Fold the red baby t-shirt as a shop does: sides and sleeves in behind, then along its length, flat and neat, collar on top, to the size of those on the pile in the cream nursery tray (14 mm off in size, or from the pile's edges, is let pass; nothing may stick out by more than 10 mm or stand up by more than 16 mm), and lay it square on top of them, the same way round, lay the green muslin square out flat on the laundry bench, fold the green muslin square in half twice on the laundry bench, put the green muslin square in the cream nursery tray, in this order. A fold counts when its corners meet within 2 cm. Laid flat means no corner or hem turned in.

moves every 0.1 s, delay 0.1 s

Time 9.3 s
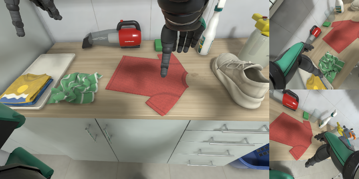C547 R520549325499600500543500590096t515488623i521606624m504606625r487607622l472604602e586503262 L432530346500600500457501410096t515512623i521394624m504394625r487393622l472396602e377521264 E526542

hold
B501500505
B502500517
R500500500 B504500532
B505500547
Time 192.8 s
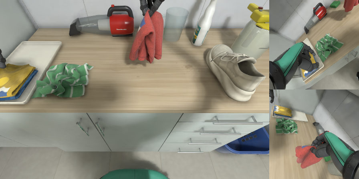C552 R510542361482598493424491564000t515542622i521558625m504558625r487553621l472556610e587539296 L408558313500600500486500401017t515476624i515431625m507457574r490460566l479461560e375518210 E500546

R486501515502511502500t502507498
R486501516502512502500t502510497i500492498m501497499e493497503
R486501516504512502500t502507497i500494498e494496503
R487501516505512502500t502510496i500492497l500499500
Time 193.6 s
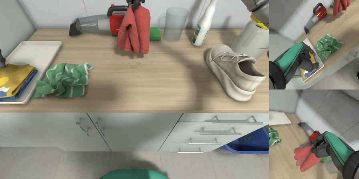C552 R497543375477597509452480585000t514542623i521557625m504557625r487553621l472555610e579537300 L408557313500600500486500401017t515476624i515431625m507457574r490460566l479461560e375518210 E500546

R486504515505512502500
R487503515505511502500i499486495r500499500l500499500
R487504515504511501500
R488504515504511501500t503520491
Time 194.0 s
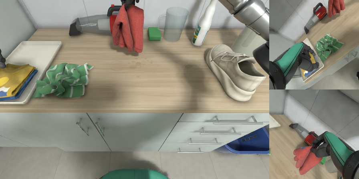C552 R491545383477595519469474591000t515543622i522557625m504557625r487552621l472554610e573537302 L408557313500600500486500401017t515476624i515431625m507457574r490460566l479461560e375518210 E500546

R488505515504510501500m500494497
R489505514504510501500t503517493i499488495m500495498
R489504513504510501500t503514494i499489495
R490504513504509501500t503517493i499487495l500499500
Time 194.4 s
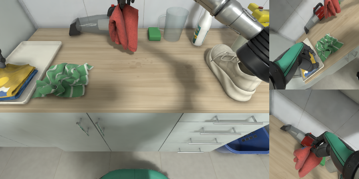C552 R486547390479594528484469594000t514543623i521557626m503556625r487552621l472554610e565537304 L408557313500600500486500401017t515476624i515431625m507457574r490460566l479461560e375518210 E500546

R490504512503508501500t503514494i500489496m501495498
R491504510503507501500t503512495i500490496m501496498
R492503509503507501500t503510497i500491497m501496499
R494502509502506500500t502507498i499493498m500497499
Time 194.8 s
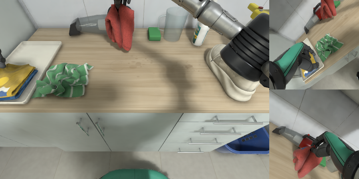C552 R482549395482592534496465593000t514543623i522557626m504557625r487552621l472553610e557536304 L408557313500600500486500401017t515476624i515431625m507457574r490460566l479461560e375518210 E500546

R496501505501503500500
R499500501501501500500i499492497r500499500
Rt502508497
hold
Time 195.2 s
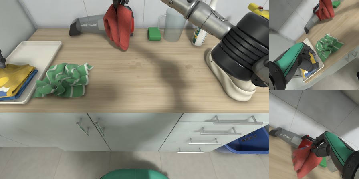C552 R480550398483591537501463593000t514543623i521557626m504557625r487551621l472553610e553536304 L408557313500600500486500401017t515476624i515431625m507457574r490460566l479461560e375518210 E500546

hold
hold
hold
hold
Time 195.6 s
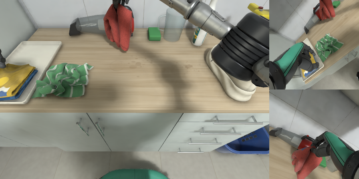C552 R480550398483591537501463593000t514543623i521557626m504557625r487551621l472553610e553536304 L408557313500600500486500401017t515476624i515431625m507457574r490460566l479461560e375518210 E500546

R500499500
hold
hold
hold
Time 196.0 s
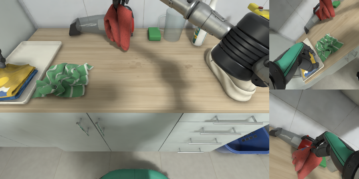C552 R480550398483591537501463593000t514543623i521557626m504557625r487551621l472553610e553536304 L408557313500600500486500401017t515476624i515431625m507457574r490460566l479461560e375518210 E500546

hold
hold
hold
hold
